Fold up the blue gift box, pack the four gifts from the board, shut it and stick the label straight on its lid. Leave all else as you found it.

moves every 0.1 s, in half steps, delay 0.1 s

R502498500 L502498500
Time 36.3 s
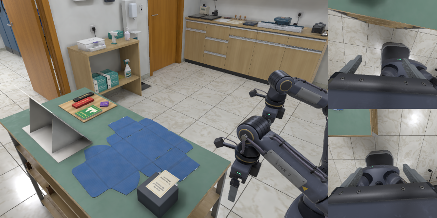C532 R609646435500600500558500582110e680619439 L562653369500600500558500582110e612621314

R502496500 L502496500
R502492500e500492500 L502490500e500492500
R502482498e500482500 L502482500e500482500
R502474498e500472500 L502474498e500472498
R502468500e500466500 L502468498e500466500
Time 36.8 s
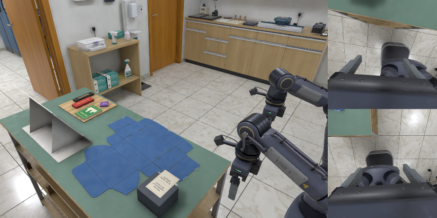C532 R609643435500600500558500582110e680616439 L562650369500600500558500582110e611617314

R502460500e500460500 L502458500e500460500
R502452500e498458500 L502452500e498458502
R502444500e494458498 L502444500e498458504
R502448500e496458498 L502448500e498458504
R502456500e500458500 L502456500e500458500
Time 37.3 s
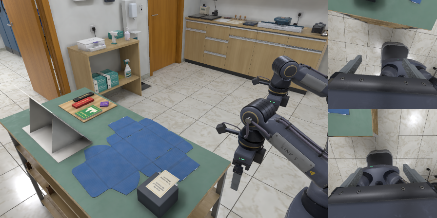C532 R609630435500600500558500582110e679605438 L562637369500600500558500582110e611606315

R502458498e502458502 L502458498e500458498
R504458498e500458502 L504458500e500458500
R504456500e500460500 L504458500e500458500
R502458500e500458500 L502458500e500458500
R502458500e500458500 L502456498e500458500
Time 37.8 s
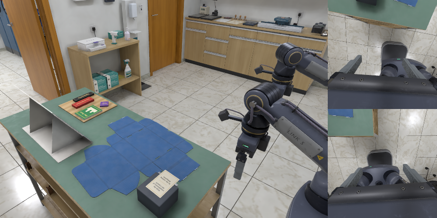C532 R609619435500600500558500582110e679593438 L562625369500600500558500582110e611595315

R502460500e500458500 L502458498e500460500
R502456500e500458500 L502456500e500458500
R502458498e500458500 L502460500e500458500
R502456500e500458500 L502456500e500458500
R502458500e500458500 L502456500e500458500
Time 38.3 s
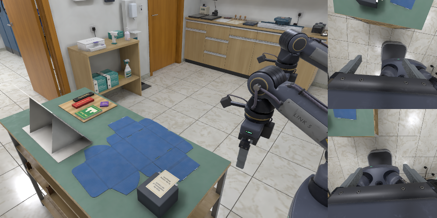C532 R609609435500600500558500582110e679584438 L562615369500600500558500582110e611586315

R502456500e500458500 L502456500e500458500
R502458498e500458500 L502458500e500458500
R504456498e500458500 L502456500e500458500
R504456500e500458500 L504456500e500458500
R502456500e500458500 L504456498e500458500
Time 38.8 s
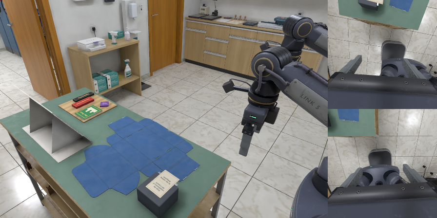C532 R609596435500600500558500582110e679571438 L562603369500600500558500582110e611572315

R502458500e500458500 L502458498e500458500
R502458498e500460500 L502458500e500460500
R502458500e500460500 L502458500e500460500
R502458500e500458500 L502458500e500458500
R504460500e500458500 L502458500e500458500
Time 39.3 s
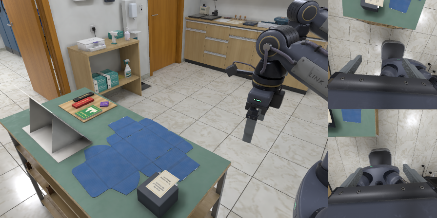C532 R609585435500600500558500582110e679559438 L562591369500600500558500582110e611561315

R504456500e500458500 L504456500e500458500
R502458498e500458500 L504458498e500458500
R502462498e502458502 L502462498e502458498
R502466498e504456502 L502466500e502456498
R504476500e504466502 L504474500e502466498
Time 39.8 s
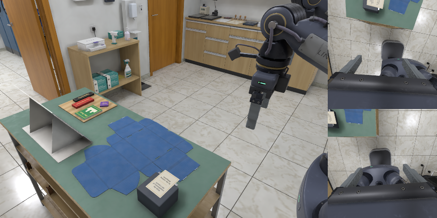C532 R609575435500600500558500582110e680550439 L562582369500600500558500582110e611551315

R504484500e502482500 L504484500e500482498
L502492500e500494500
hold
hold
hold
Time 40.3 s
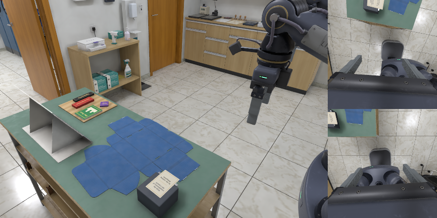C532 R609572435500600500558500582110e680545439 L562579369500600500558500582110e612546314

B500499501
B501496503
B502492506
B504488510
B505483514
B506479518
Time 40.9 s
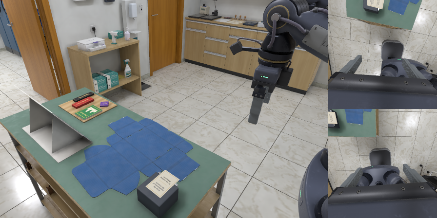C532 R608572437500600500556500583110e680545444 L563579370500600500556500583110e615546318

B507475521
B509471525
B511466529
B512462531
B512459534
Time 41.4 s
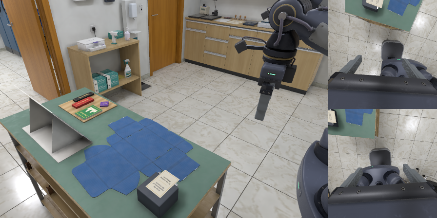C532 R607572447500600500548500588110e677545461 L568579376500600500548500588110e625546329

B514455538
B515452541
B516449543
B517445545
B518443547
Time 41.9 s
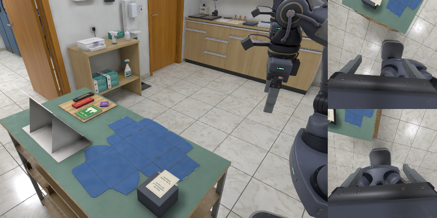C532 R603572462500600500534500594110e670545487 L575579386500600500534500594110e639546348

B520439551
B521438553
L502498502 B521437553
B521435555
B522433557
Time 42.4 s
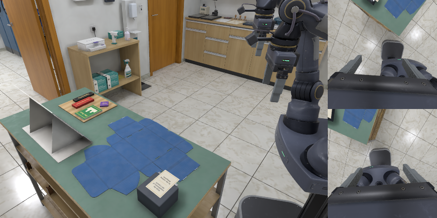C532 R595572480500600500515500599110e655545519 L582579401500600500515500599110e652546377

B523431558
B524428560
B523430559
B524429560
B524428561
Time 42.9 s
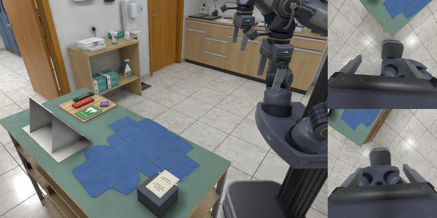C532 R581572499500600500493500600110e631545550 L586579418500600500493500600110e660546411

B524429561
B524430559
B524427561
B523429559
B523432558
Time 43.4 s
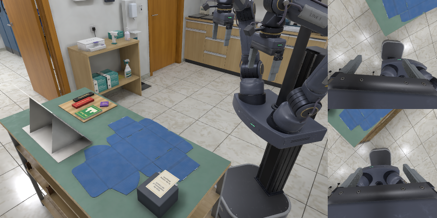C532 R562572514500600500471500596110e600545575 L586579437500600500471500596110e659546446

B523432558
B521435555
B521436554
B521438552
B520440550
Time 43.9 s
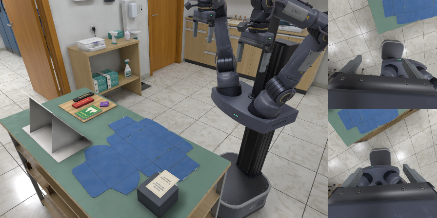C532 R543572524500600500451500587110e567545591 L583579454500600500451500587110e652546478

B518443548
B518444547
B517447544
B515451542
B514455539
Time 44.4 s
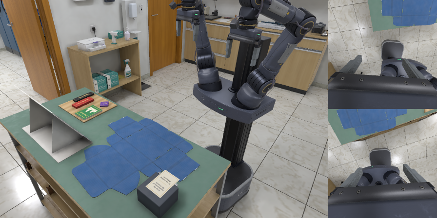C532 R525572529500600500437500577110e538545599 L576579467500600500437500577110e641546502

B513459535
B512462531
B510465528
B509470525
B508475521
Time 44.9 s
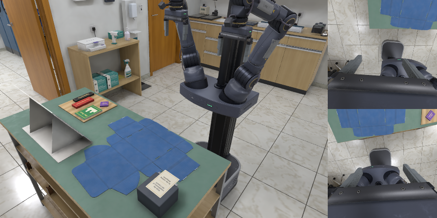C532 R514572531500600500428500570110e521545602 L571579475500600500428500570110e633546515

B507478518
B505483515
B503487511
B502492507
B501496503
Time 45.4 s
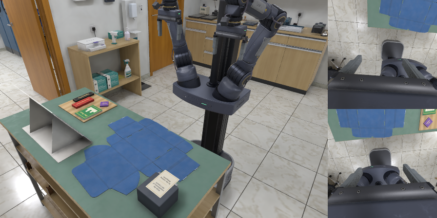C532 R507572531500600500424500565110e510545603 L568579479500600500424500565110e628546523

hold
hold
hold
hold
R486526502500500500460 L468528501500486500490
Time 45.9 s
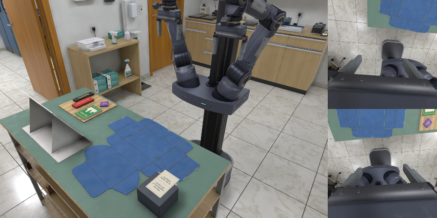C532 R507572531500600500424500565110e509545603 L568579479500600500424500565110e627546524

R470554501498500498460 L436556498500470500500
R460568501498500498460 L420570497500464500500
R462564501498500498500 L422566497500464500500
R466562501498500498460 L424566496498466502500
R466564501498500498460 L424566496498466502500
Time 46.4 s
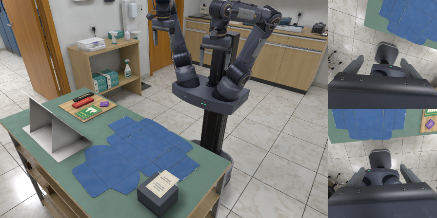C532 R498587531502600499424502564080e507546607 L551594478501600501409500541100e616547516

R464566501498502498467 L422566497500464502500
R464562501496502498500 L424566496500464500500
R466562501496500498500 L426566494500466500500
R466564501 L424566494498466502500
R466562499498500498500 L424566494498464502500
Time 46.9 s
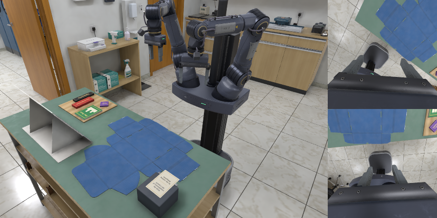C532 R489605530504600497424505565040e504546608 L530613476501600501400501510100e599551509

R466564499 L424568496500464502500
R464564499498500498500 L424564496500466502500
R466562499 L426564494498466500500
R466562501498500498500 L426566496498466500500
R464564501 L424568494500464502500
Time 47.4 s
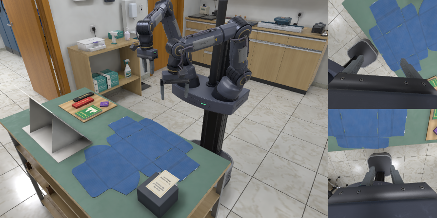C532 R479623530506600496424507565040e500548604 L509631474501600500403501477100e577560504

R466564501496500498500 L424566494500466502500
R466564499 L426566494500466502500
R466562499498502498500 L426566494498466502500
R466564499 L424566494498464502500
R466562499498500500500 L426566494498466500500
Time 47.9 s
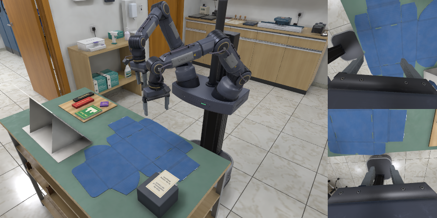C532 R470639529508600494425510565040e495551599 L490648473500600500414500449100e560572503

R468558499498500500500 L430562496500468500500
R480536499 L458540499500480502500
R496510500498500500500
L504494500
hold
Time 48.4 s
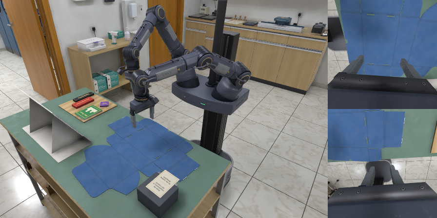C532 R463651529509599493425511565040e490555595 L476661472500600500427500431100e547588504

L502500500500500500500
hold
hold
L504496500
R504496500 L506496500
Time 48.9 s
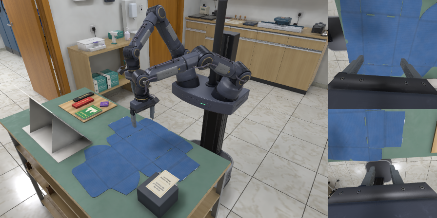C532 R463651529509599492425511565040e490555595 L476660471500600500427500431100e547588504

hold
hold
L502498502
hold
L504520500
L508560498500498500500
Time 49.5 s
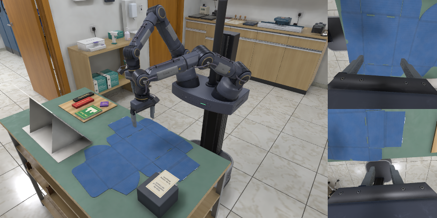C532 R463650529509599492425511565040e490555595 L476661471500600500427500431100e547588503

L512590498
L512598498
L510594498
L510590498
L510578498500498502500
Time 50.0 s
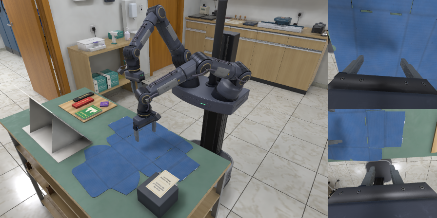C532 R463650529509599492425511565040e490555595 L479687470501600500428501431100e544597500

L508554498
L506528500
L502510502
L502504502
hold
